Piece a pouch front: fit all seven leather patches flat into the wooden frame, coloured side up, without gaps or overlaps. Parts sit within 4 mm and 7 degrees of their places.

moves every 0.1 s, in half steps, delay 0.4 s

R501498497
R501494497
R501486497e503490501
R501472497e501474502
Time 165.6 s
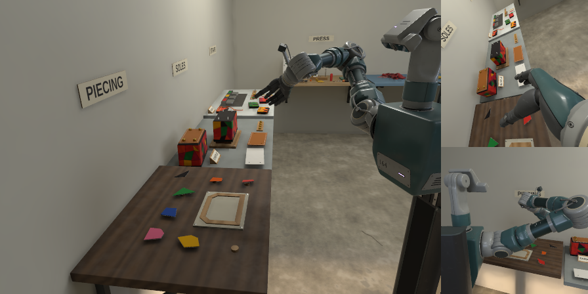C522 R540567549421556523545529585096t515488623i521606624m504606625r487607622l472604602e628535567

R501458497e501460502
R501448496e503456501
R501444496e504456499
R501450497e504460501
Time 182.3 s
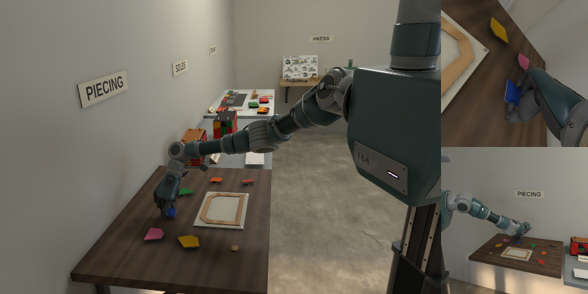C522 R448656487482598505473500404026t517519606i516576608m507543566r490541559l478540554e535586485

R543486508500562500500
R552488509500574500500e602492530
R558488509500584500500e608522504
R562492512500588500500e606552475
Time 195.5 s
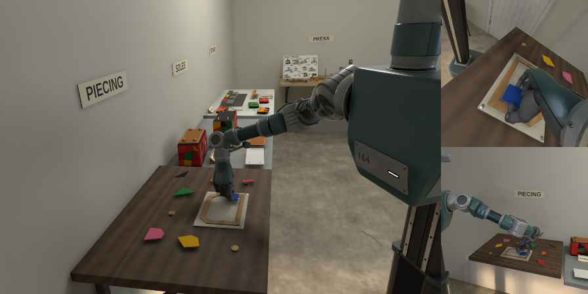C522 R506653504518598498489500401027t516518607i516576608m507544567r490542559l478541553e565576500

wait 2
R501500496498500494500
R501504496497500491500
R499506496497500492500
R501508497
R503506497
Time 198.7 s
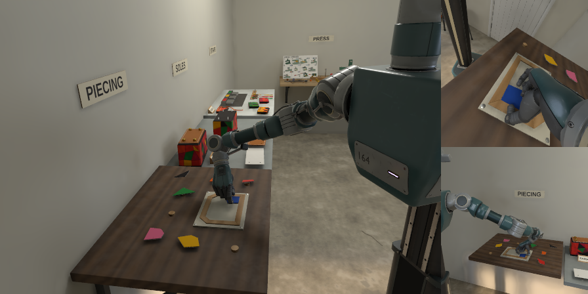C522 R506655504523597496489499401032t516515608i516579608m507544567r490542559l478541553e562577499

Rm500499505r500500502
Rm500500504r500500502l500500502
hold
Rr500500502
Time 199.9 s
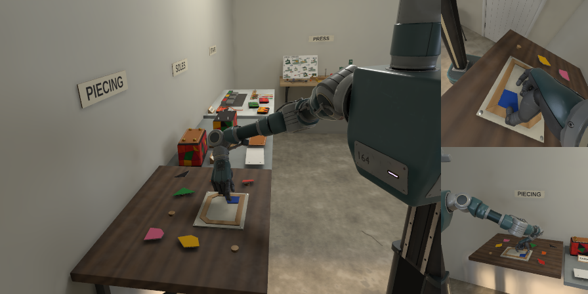C522 R504648500522597492472499404037t515511613i515583614m507543574r490541565l478540559e567575501

R465486436503592501500
R465488438503590501500
R466492440503584501500e552516479
R469494441503580501500e544552457
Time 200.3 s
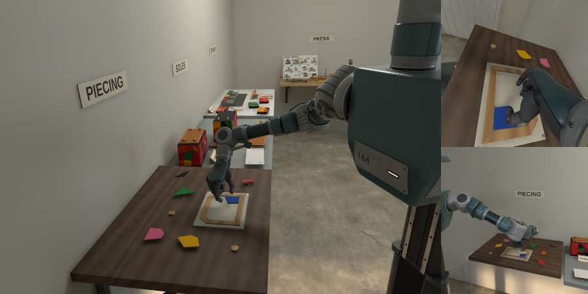C522 R498646491516597484432499427037t515511613i515583614m507543574r490540566l478539560e581577500

R469496441500580500500e534580439
R466496440500582500500e516596426
R466498440502582499500e496604412
R464498441504582499500e478614391
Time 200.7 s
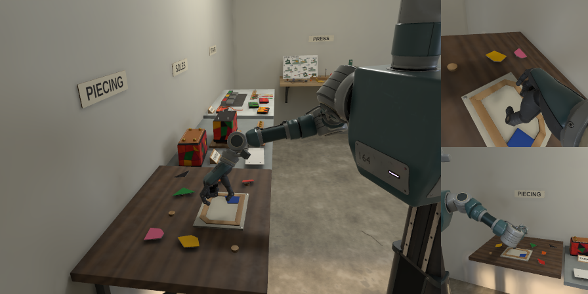C522 R491644479505598480403500477037t515511613i515583614m507543574r490540566l478539560e592581495

R461500437504590499500
R459502432504598499500
R458504430504598499500
R461506431503592497500e399560372
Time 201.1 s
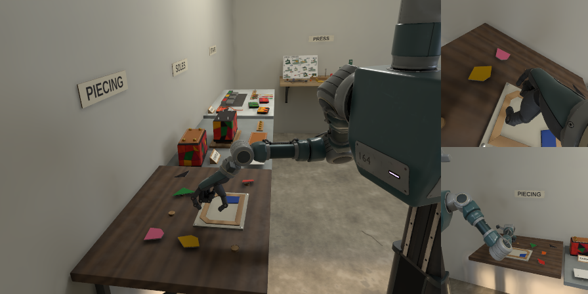C522 R483643466492598481409500541037t515511613i515583614m507543574r490540566l478539560e593603476

R466510440501580497500e402528422
R473512452501568497500e414510456
R482514466501552497500e433502477
R486516473501538497500e447498489
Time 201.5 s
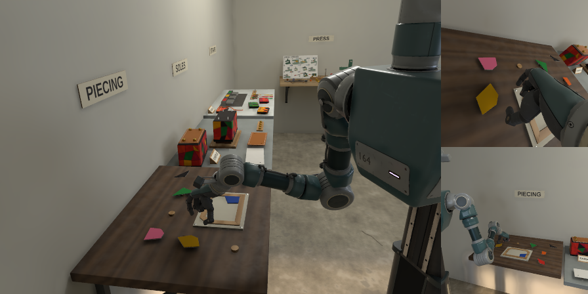C522 R475644453483598489447500585037t515511613i515583614m507543574r490540566l478539560e577621446

R494516483502522499500e469498496
R497514492502510499500
R501512497
R502508499
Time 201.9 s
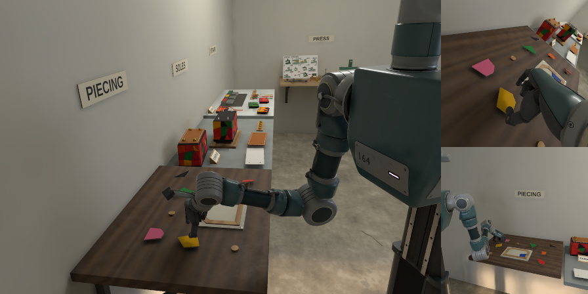C522 R470646446481598497483500599037t515511613i515583614m507543574r490540566l478539560e562623440

R504504499498500501500
hold
R502498499500500500500
hold
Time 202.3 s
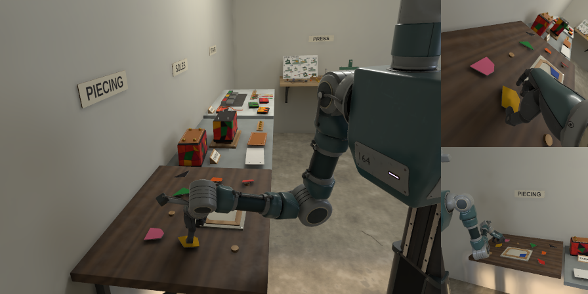C522 R469649445481598498488499599037t515511613i515583614m507543574r490540566l478539560e561623439

hold
hold
hold
hold
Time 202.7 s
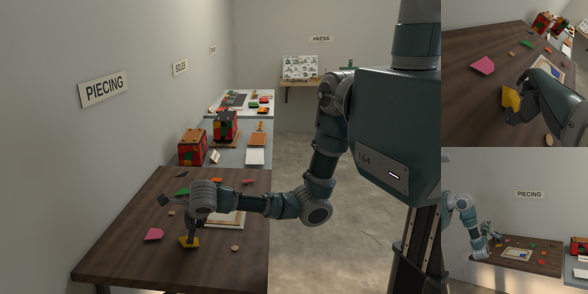C522 R470649445481598498488500599037t515511613i515583614m507543574r490540566l478539560e561623439

R503510497
R503520497503502501500
R503524497
R504520499
R504514499e504498511
R504508499e500496519
R502502499
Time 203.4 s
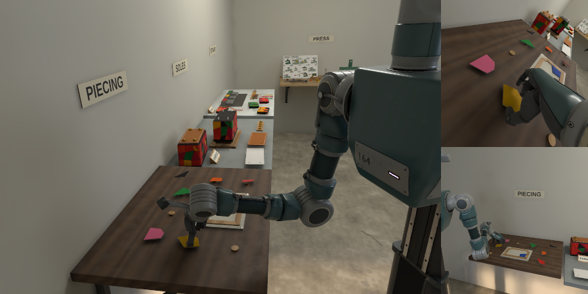C522 R470652445481598499489499599037t515511613i515583614m507543574r490540566l478539560e562623438

hold
hold
R501502497t500502496i500497496
R500506500t501505494i501495494
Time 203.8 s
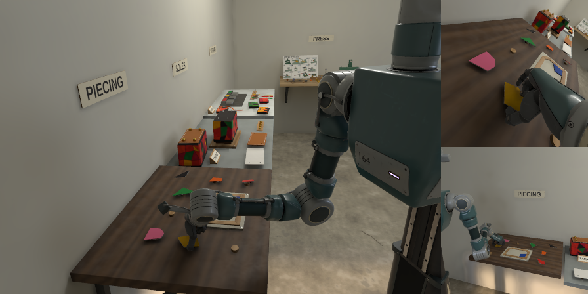C522 R470655445481598499489498599037t515511613i515583614m507543574r490540566l478539560e562622441

R500508500t501505494i501495494
R502506499t501504496i501496497
Rt500501500i500500501
Rt499502500i500497500m500500499r500500499l501501499
Ri500496500m500500497r500500497l501500497
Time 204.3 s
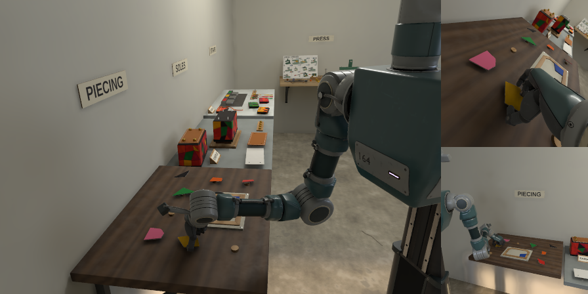C522 R469656445481598499489499599031t516515608i516579608m507543574r490540566l478539560e562622440

hold
Rt500503500m500500497r500500497l500500497
Rm500500497r500500497l500500497
hold
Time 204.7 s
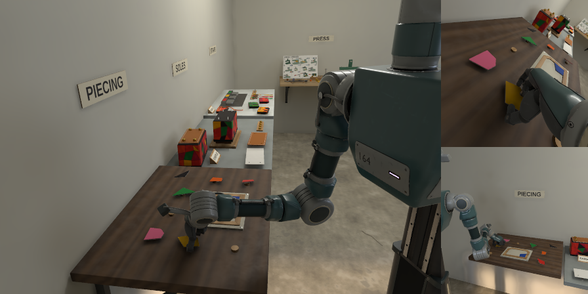C522 R469656445481598499489498599031t516516608i516579608m507544573r490540565l479539559e562622440

R502500499m500500497r500501498l500501498
R502496499500498500500
R503492501500494500500
R506486504501488502500
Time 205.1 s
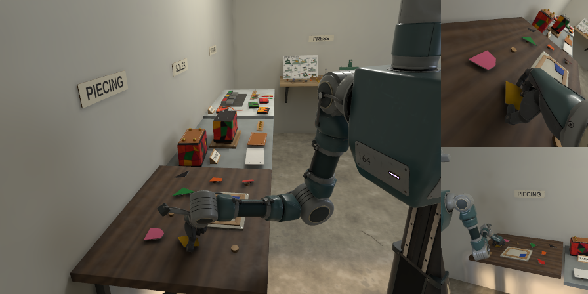C522 R469656445481598499489498599031t516515608i516579608m507544569r490540561l479539555e562622440

R508484510501476502500
R512484517500462500500
R515488524500448500500
R519488529500434500500e556462605
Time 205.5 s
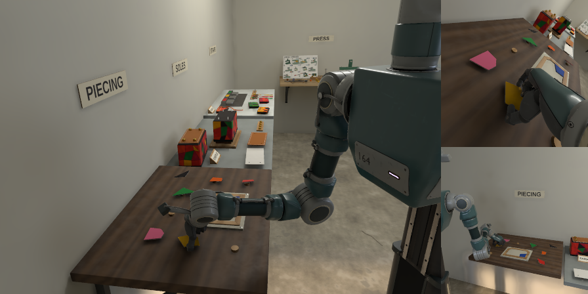C522 R470655445481598499485498599031t516515608i516578609m507544567r490541560l478540554e563622442

R521490535498420501500e563440628
R523490541498410501500e560414644
R524490543498406501500e548386648
R525490540500404500500e525360648
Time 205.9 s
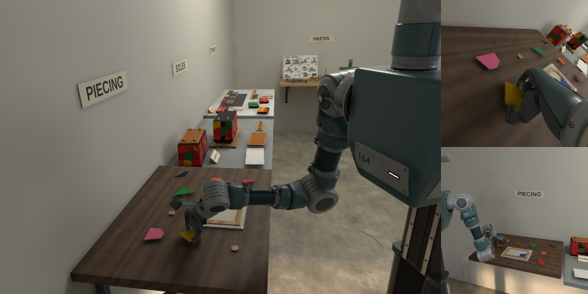C522 R473652451483598491446498584031t516515608i516578609m507544567r490541560l478540554e572618457

R522494539500406500500
R522496537498412501500
R515494531498432501500
R507494521498456501500
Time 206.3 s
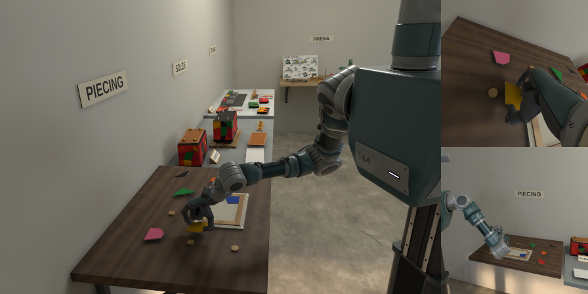C522 R477651458492598484409499541031t516515608i516578609m507544567r490541560l478540554e582597486

R506498511500472500500
R507500508500476500500
R508500510499476498500e440422515
R508498510499476498500e438424509
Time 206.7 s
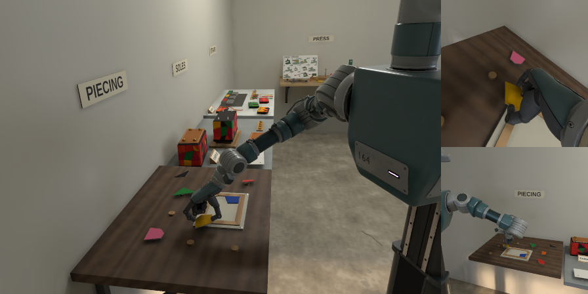C522 R480650464500598481400499493031t516515608i516578609m507544567r490541560l478540554e573567504

R506500511500476500500
R507500508502476499500e481482500
R510498509502466499500e523530498
R513496512500452500500e547566494
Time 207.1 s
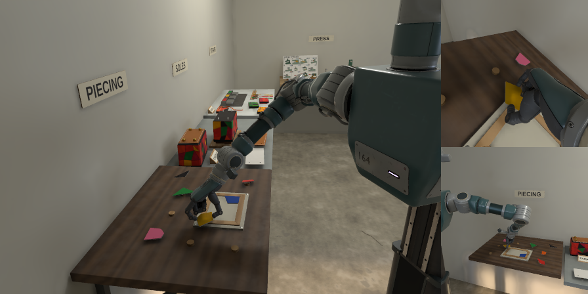C522 R482650466504598481403500476031t516515608i516578609m507544567r490541560l478540554e563552507

R516496516498444501500e535572490
R516498520498436501500e512566485
R518500526498426501500e486554484
R518502527499422503500
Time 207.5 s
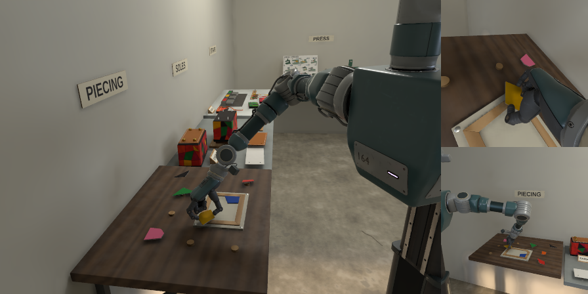C522 R483650470510598484414500449031t516515608i516578609m507544567r490541560l478540554e563555507

R518504526501428502500
R516506520502442499500
R514508514502456499500
R510510511502470499500
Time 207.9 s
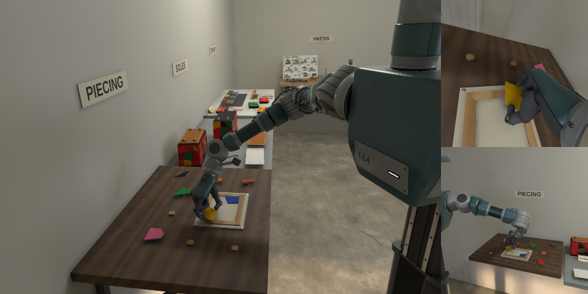C522 R486651475515598489443499418031t516515608i516578609m507544567r490541560l478540554e562566504

R508510506500484500500
R505506502
R504504499
R504502499502500499500
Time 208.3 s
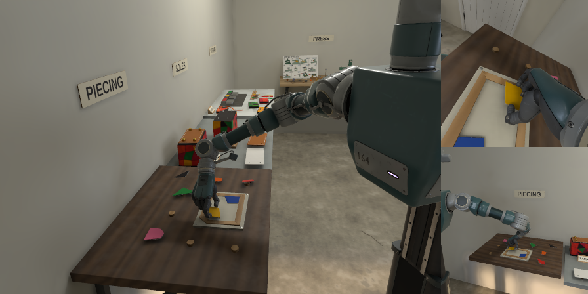C522 R489653479518598495475500403031t516515608i516578609m507544567r490541560l478540554e556570502

hold
hold
R501498497
hold
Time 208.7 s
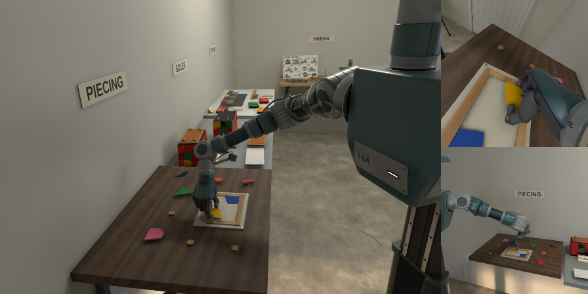C522 R489654479518598496476500403031t516515608i516578609m507544567r490541560l478540554e556571501

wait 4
R504498499497500497500
R505498496495500493500
R503500497
R504506499
R504508499
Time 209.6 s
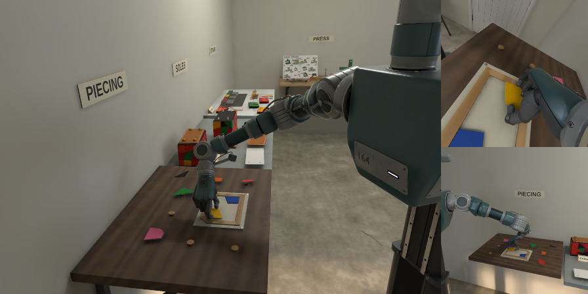C522 R489654479519598495476499403031t516515608i516578609m507544567r490541560l478540554e555572501

R504506499
R501502497
hold
R499498498
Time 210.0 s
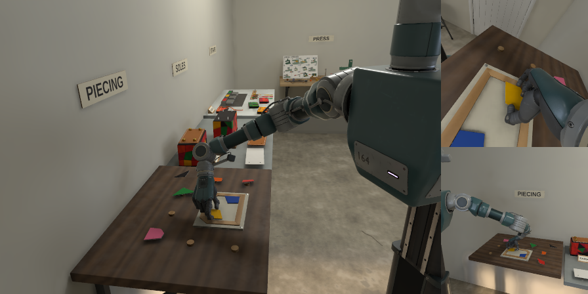C522 R489655479521598494476499403031t516515608i516578609m507544567r490541560l478540554e554573500

R499498498
hold
hold
Rt499502500r500500499
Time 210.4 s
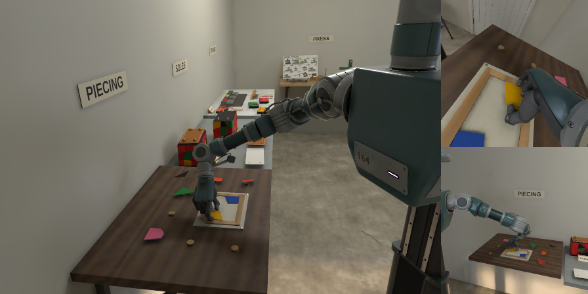C522 R489655479521598494476499403031t516515608i516578609m507544567r490541560l478540554e554574500

R503496497t500501500i500499500
Rt500499501i500501501r500500501
R502494499t500498502i500502502r500500501
R502492499t500497504i500503504
R502492499t499498503m500500503r500500502l500500502
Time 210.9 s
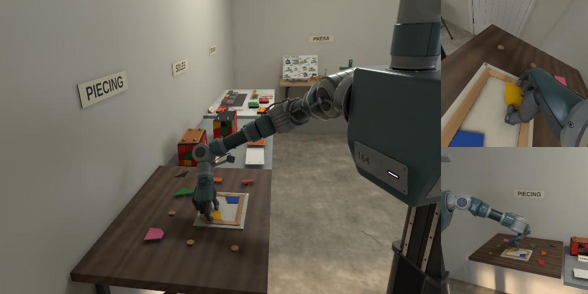C522 R489655479521598494476499403031t516515608i516578609m507544567r490541559l478540554e554574500

R502490499t499498502i499502502m500500505l500500503
R502488499m500500506l500500503
R503484497r500500502
R503484497l500500502
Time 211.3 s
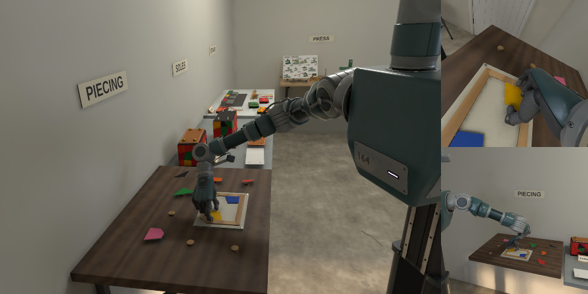C522 R489654479521598494476499403034t516513611i516581612m507544567r490541560l478540554e554573500

R504488499m500500501r500500502
Rr500500502
hold
R501498497l501499501
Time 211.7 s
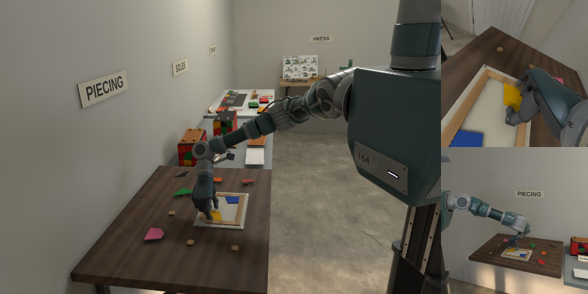C522 R489652479521598494476499403036t515511612i515582613m507543573r490541563l478540557e554571501

Rr500499501
R501496497500502500500t500500501i500501501
R494484494500510500500
R481470488500520500500e501478508
R460466478503538501500
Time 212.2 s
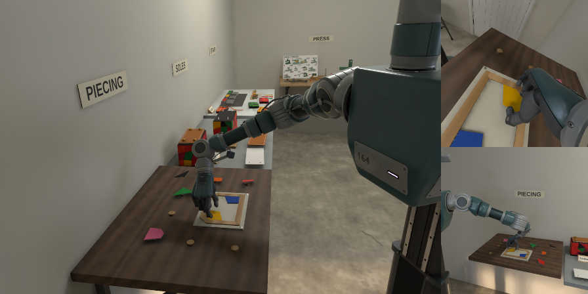C522 R489651479521598494476499403036t515511612i515582613m507543574r490540565l479539559e554571501

R441470470503558501500
R422478460501576502500
R414484456501584502500
R419488457503578501500e482482502
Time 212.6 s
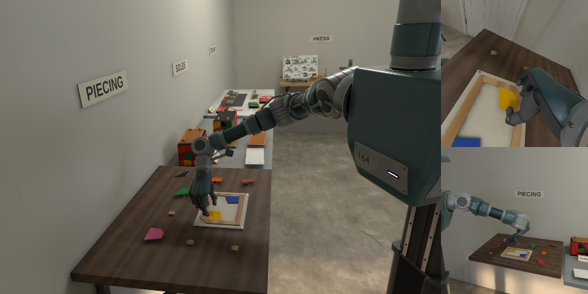C522 R484647476520598492462500407037t515511613i515583614m507543574r490540566l479539559e555567502

R429492462503568501500e473474501
R437496465503562503500e470480498
R441500466503560503500
R443502465503556501500
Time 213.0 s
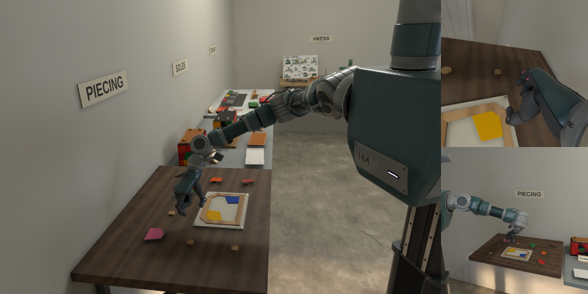C522 R468644468513598484420500440037t515511613i515583614m507543574r490540566l479539559e553564503

R444502467501554502500
R444508467501554502500
R444514469503556501500
R455518476503546501500
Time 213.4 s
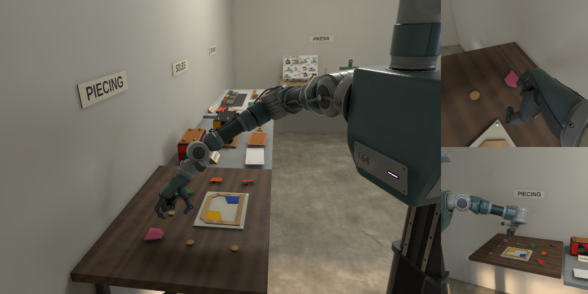C522 R453644461504598481402501481037t515511613i515583614m507543574r490540566l479539559e547564502

R473520484503528501500
R492518494503514501500
R499514498
hold
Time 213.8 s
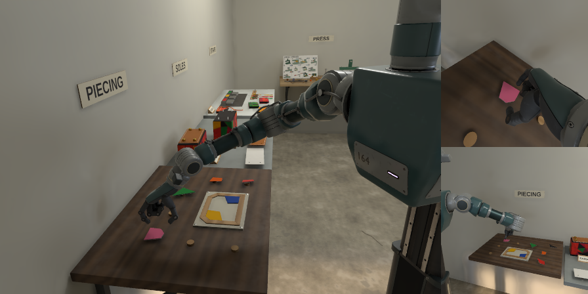C522 R443646455498598481401500513037t515511613i515583614m507543574r490540566l479539559e543580493

hold
hold
hold
hold
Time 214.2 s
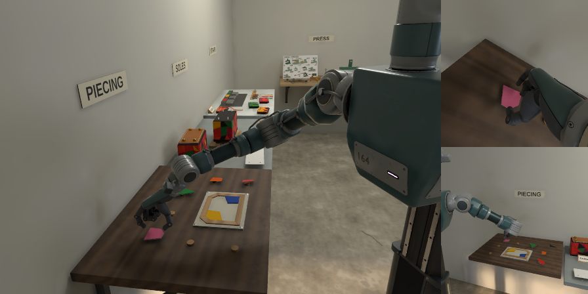C522 R441649455496598482402500519037t515511613i515583614m507543574r490540566l479539559e543584491

R504500499
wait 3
R501508497
R499516498497498499500
R501520497
R502516499
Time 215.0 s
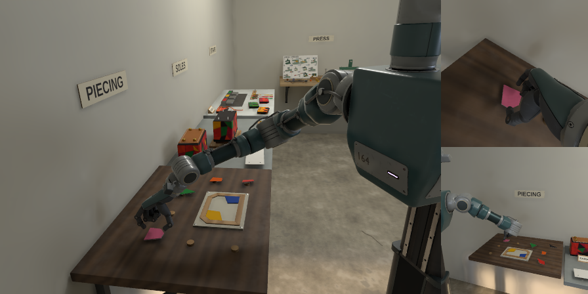C522 R442649455496598482402499519037t515511613i515583614m507543574r490540566l479539559e543584491

R504514499
R504510499
hold
hold
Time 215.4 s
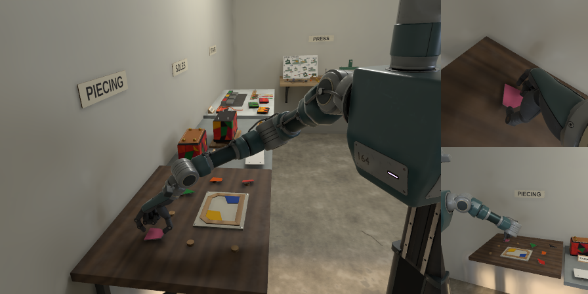C522 R441654455497598481402500518037t515511613i515583614m507543574r490540566l479539559e542585489

hold
R502502499t501503496i501497496
R502504499t501505494i501495494
R501506497i501495494
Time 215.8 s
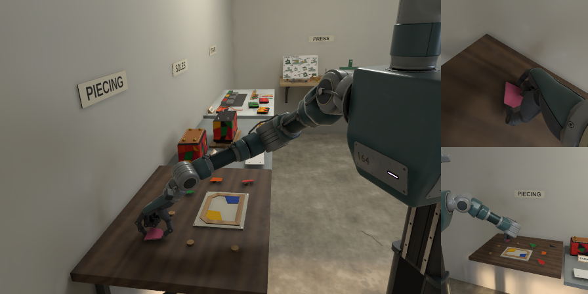C522 R441655455497598481402500518037t515511613i515583614m507543574r490540566l479539559e543586489

R501504497t501503496i501495497
Rt500500499i500501500
R502502499t500502500i500498500m500500499r500500499
Rt499503500i500497500m500500497r500500497l500500498
Ri501496499
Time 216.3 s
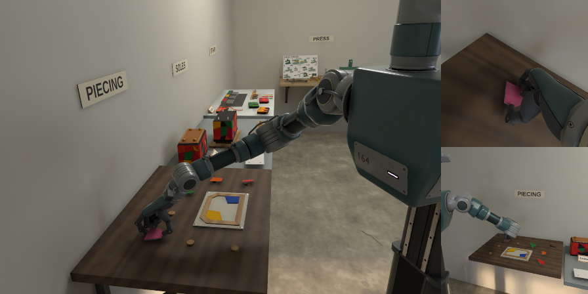C522 R441656455497598481402500518030t516516607i516578608m507543574r490540566l479539559e542587488

Rm500500497r500500497l501500497
Rm500500497r500500497
Rt500504499m500500497l500500498
R504498499
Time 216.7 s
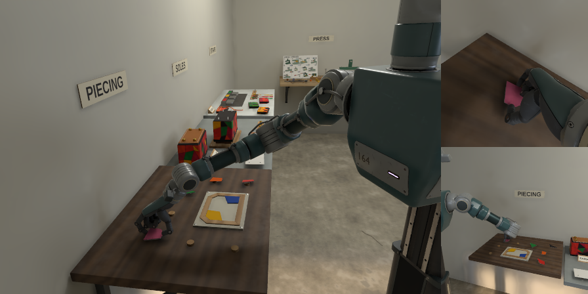C522 R441656455497598481402500518030t516516608i516578608m507543571r491540563l479539558e542587488

R504496501m500501498r499501498l500501498
R511488507500494500500
R521480516500484500500
R539478533500466500500
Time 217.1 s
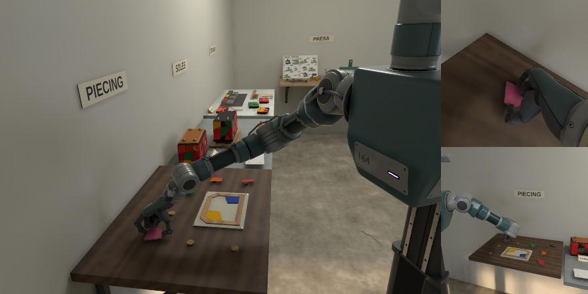C522 R441656455497598481402500518030t516516607i516579608m507544568r491540561l479539555e542587488

R555480546500452500500
R559484553500450500500
R554488551500452500500
R551490548500454500500e519468519
